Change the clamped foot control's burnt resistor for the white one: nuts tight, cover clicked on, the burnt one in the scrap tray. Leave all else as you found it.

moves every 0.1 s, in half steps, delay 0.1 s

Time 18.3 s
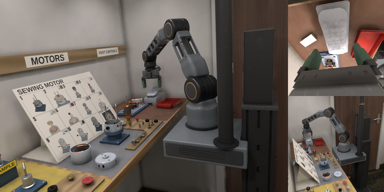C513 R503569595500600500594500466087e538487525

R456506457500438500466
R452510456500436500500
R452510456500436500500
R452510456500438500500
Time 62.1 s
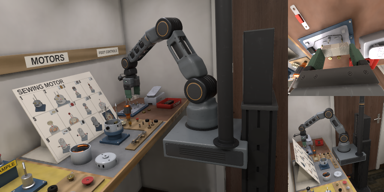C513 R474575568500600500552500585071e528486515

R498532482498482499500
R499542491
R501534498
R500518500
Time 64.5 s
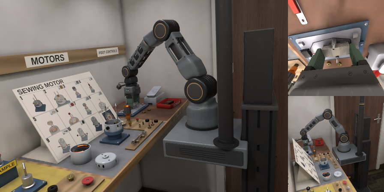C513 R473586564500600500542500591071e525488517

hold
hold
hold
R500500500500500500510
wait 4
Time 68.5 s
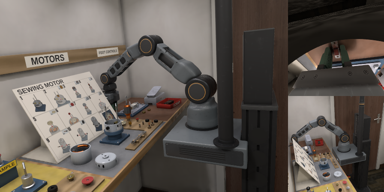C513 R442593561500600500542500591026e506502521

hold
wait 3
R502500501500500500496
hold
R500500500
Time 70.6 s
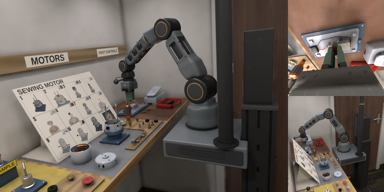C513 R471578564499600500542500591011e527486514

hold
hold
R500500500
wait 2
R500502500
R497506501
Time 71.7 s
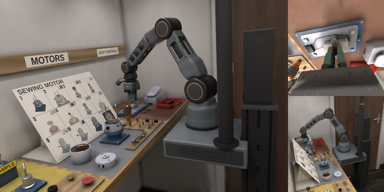C513 R473581564500600500542500591011e527486515

R500518500
hold
hold
R500500500
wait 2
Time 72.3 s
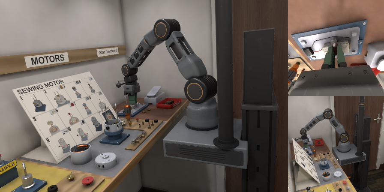C513 R473584564500600500542500591011e526487516

hold
R500500500500500500513
hold
hold
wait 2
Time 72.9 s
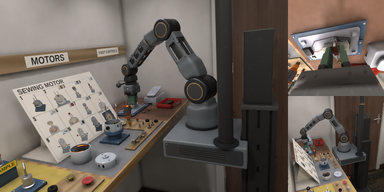C513 R473584564500600500542500591024e526487516

hold
R500494500
R500480500
R508470496500500500504
R523472489
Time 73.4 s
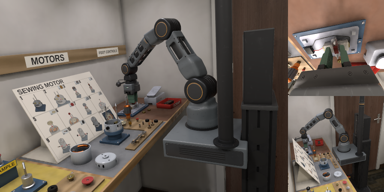C513 R473581564500600500542500591024e527486515

R544482477
R569494465
R582508459
R571520465
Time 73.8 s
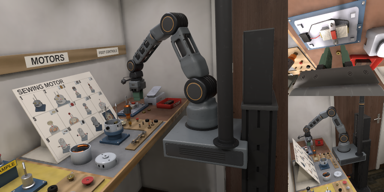C513 R484578559500600500542500591028e534482510

R548526477
R525520488
R511510493
hold
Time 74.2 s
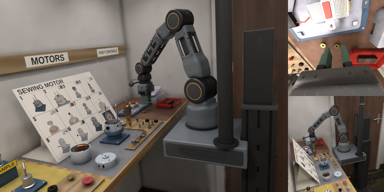C513 R493583554500600500542500591028e539479506

hold
R504516499
R508532496
R510546497
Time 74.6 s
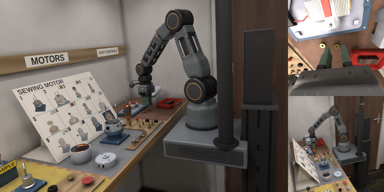C513 R494585554500600500542500591028e539479506

R507546498
R504534499
R500518500
R500506500
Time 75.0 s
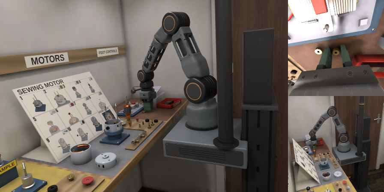C513 R495593553500600500542500591028e536481510

hold
R500500500500500500472
hold
hold
hold
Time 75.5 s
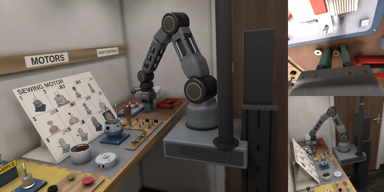C513 R495594553500600500542500591027e535481510

hold
hold
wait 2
R500484500
R497466501
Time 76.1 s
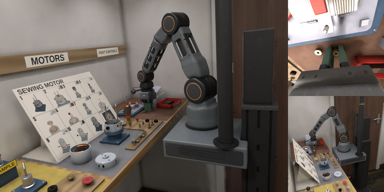C513 R495594553500600500542500591018e535481510

R485442507
R471430515
R452442523
R434466530
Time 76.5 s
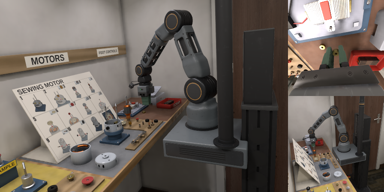C513 R492583555500600500542500591018e539480506

R418488541
R412498546
R423502539
R441504528
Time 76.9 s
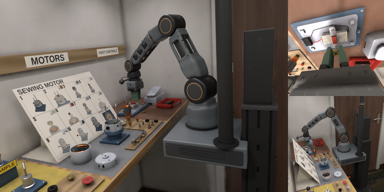C513 R476578563500600500542500591018e530484513

R465502515
R485500507
R495500502
hold
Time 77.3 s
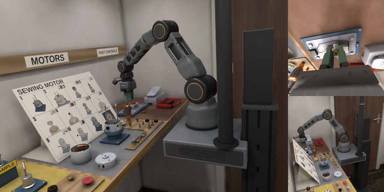C513 R468579566500600500542500591018e524488517

hold
hold
R502502501
R502506501
R500510500
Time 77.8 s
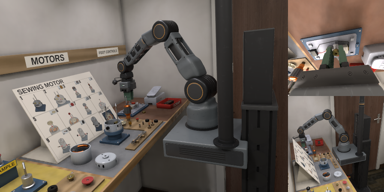C513 R468579567500600500542500591018e524488517

R500514500
R500518500
R500518500
R500512500
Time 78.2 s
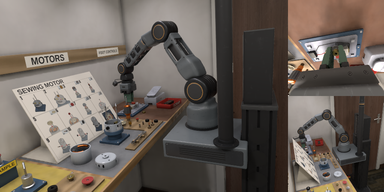C513 R468582567500600500542500591018e523489518

hold
hold
hold
R503500499500500500510
R503500499500500500504
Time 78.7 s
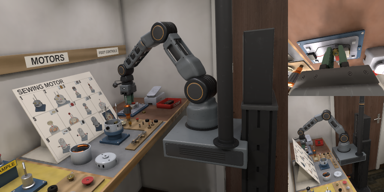C513 R468584567500600500542500591018e523489518

R493500508
R478500522
R470502519
R476502496
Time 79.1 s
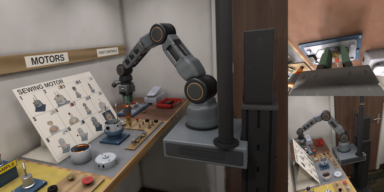C513 R465584569500600500542500591027e521491519

R505498479
R549500462
R565500465
R546500490
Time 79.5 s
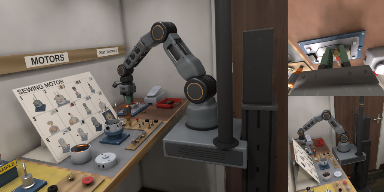C513 R469584565500600500542500591022e523489518

R499500521
R451498538
R436498533
R457500508
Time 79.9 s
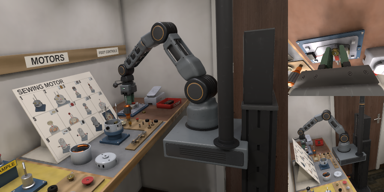C513 R466584568500600499542501591022e523490519

R502500482
R549500462
R562500467
R545500492
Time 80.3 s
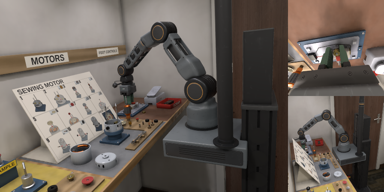C513 R469584565500600500542500591022e523489518

R500500519
R451500538
R436500533
R455500508
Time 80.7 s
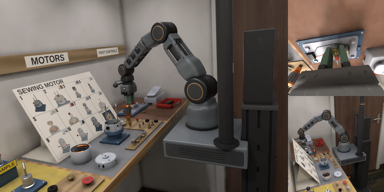C513 R466584568500600499542501591022e523490519

R503498480
R549500462
R564500467
R545500492
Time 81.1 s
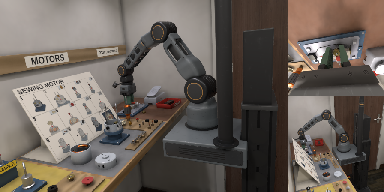C513 R470584565500600501542500591022e523489518

R497500520
R451500538
R438498533
R457500508
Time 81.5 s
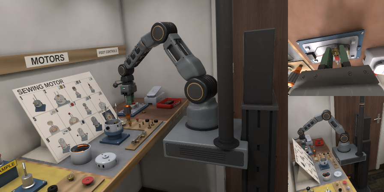C513 R466584568500600499542501591022e523490519

R500500481
R547500461
R564500467
R545500492
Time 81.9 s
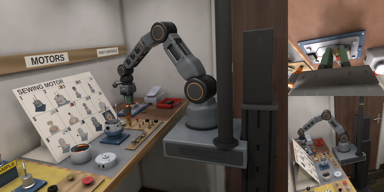C513 R469584565500600501542500591022e523489518

R499500521
R451500538
R436500533
R455500508
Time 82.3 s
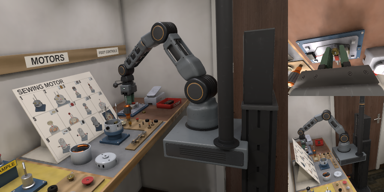C513 R466584568500600499542501591022e523490519

R502500482
R549500462
R564500467
R545498492
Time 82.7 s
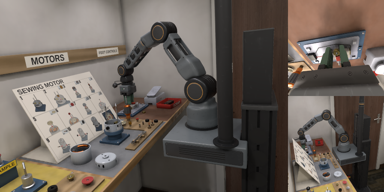C513 R469584565500600501542500591022e523489518

R502500518
R464500532
R455500533
R472500524
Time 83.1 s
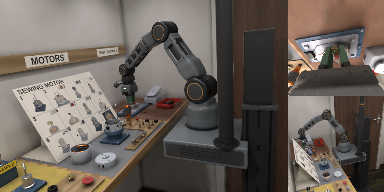C513 R468584567500600499542501591023e523489518

hold
R502500511
hold
R500500506503486499500
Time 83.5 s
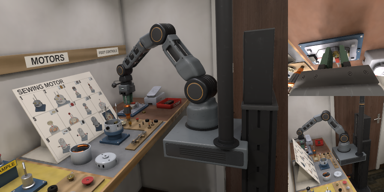C513 R466584568500600499542501591023e521491520

R496502499503462499500
R494502494502444501500
R496502492502436501500
R498502493502448501478
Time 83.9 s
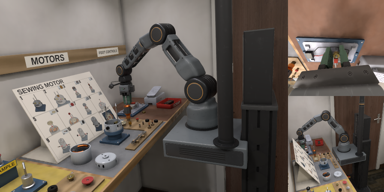C513 R465584567500600499516501599022e521491519

R499500496502474501500
R499500497500492500500
hold
hold
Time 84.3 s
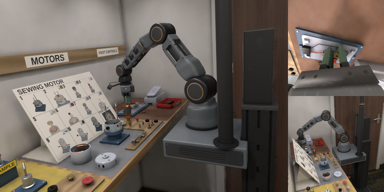C513 R465584566500600500498500600018e521491519

hold
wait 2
R501500504500534500500
R501498509500568500500
R501498509500584500500
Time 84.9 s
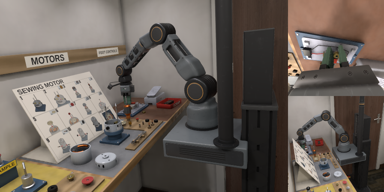C513 R465584567500600500513500599017e521491519

R503498510500586500500
R504498508500586500500
R504498508500582500500
R502498505500552500500
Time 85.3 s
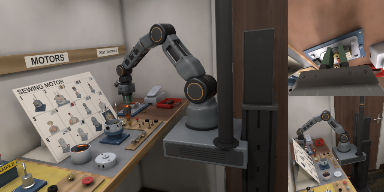C513 R466584569500600500567500574017e521491520

R501498503500522500500
hold
hold
R500498500500500500510
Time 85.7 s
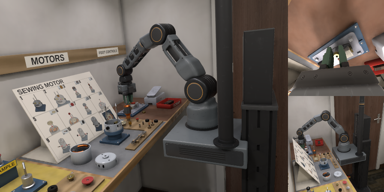C513 R466584569500600500578500563017e521491520

R500498500500500500507
hold
hold
R500498500
R500486500
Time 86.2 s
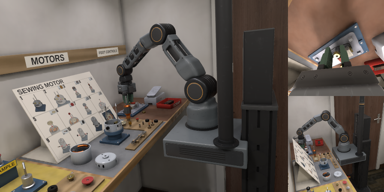C513 R466584569500600500578500563024e521491520

R503472497500500500504
R511470487500492500500
R524478472500482500500
R543490449500468500500
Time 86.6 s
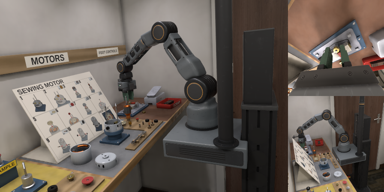C513 R467579567500600500576500565028e523489518

R558498429500456500500
R566504419500450500500
R564508425500454500500
R550518441500468500500
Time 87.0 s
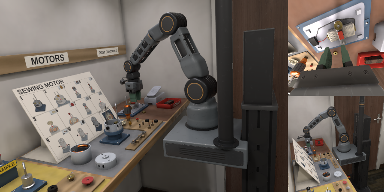C513 R480579553500600500552500586028e532482508

R535524459500484500500
R519522477
R508512490
R503504497
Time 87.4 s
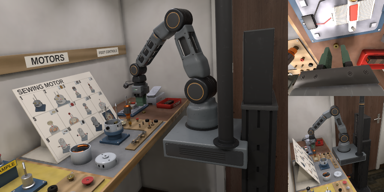C513 R486583545499600500542500591028e538479503

hold
R500500500
hold
hold
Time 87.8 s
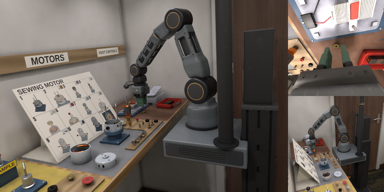C513 R486583545500600500542500591028e538479503

hold
R505514498
R508532496
R508544496
R505546498
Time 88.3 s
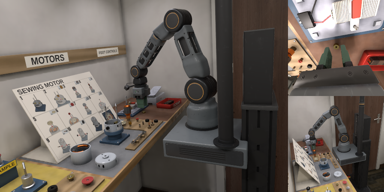C513 R487586545500600500542500591028e537479504

R503534499
R500518500
R500506500
hold
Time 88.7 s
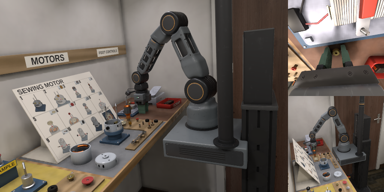C513 R488593544500600500542500591028e533481507

hold
R500500500500500500472
hold
hold
hold
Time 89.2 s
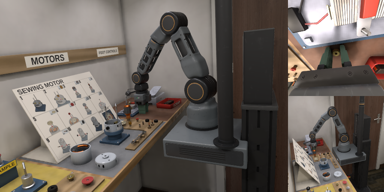C513 R488594544500600500542500591020e533481507

hold
hold
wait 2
R499484502
R499466504
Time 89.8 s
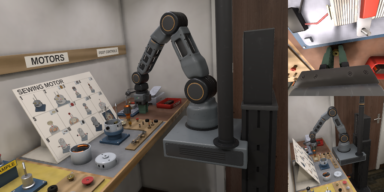C513 R488593544500600500542500591017e533481507

R493442514
R486430529
R477442547
R471466560
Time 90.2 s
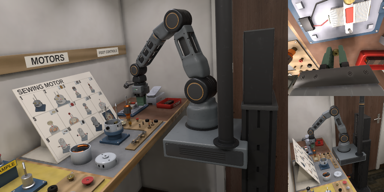C513 R486581549499600500542500591017e537479504

R468490561
R473500554
R482502534
R490502516
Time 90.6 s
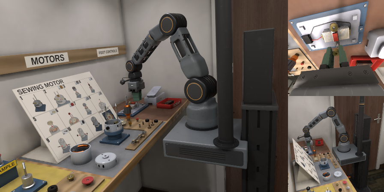C513 R480579560500600500542500591017e533482510

hold
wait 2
R500502500
R502506501
R502510501
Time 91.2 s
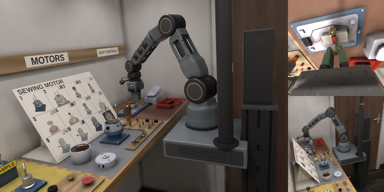C513 R479579561499600500542500591017e531483512

R500514500
R500518500
R500518500
R500512500
